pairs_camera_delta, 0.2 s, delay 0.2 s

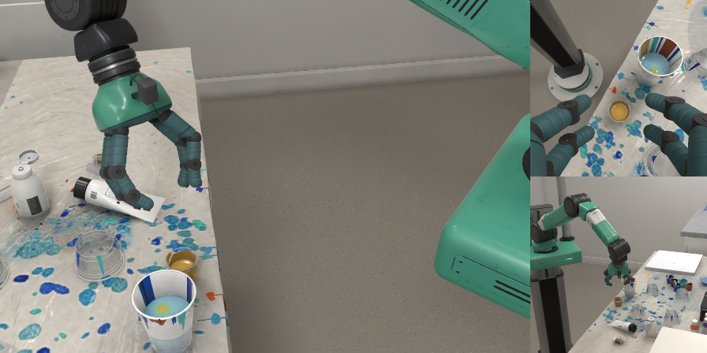R -129 15 779, 34 92 19, -79 39 -47, 54, tips 18 -35 147, 18 35 147, -18 34 146, -18 -34 146. Camera 658, 0 -77 -63

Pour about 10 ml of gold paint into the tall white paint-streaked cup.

position x=-5 y=-15 z=-5 rotation rx=+0.1 ry=-0.3 rz=+0.4 grip=+1 thumb thumb_x=+0 thumb_y=+0 thumb_z=+0 index index_x=+0 index_y=+0 index_z=+0 middle middle_x=+0 middle_y=+0 middle_z=+0 ring ring_x=+0 ring_y=+0 ring_z=+0
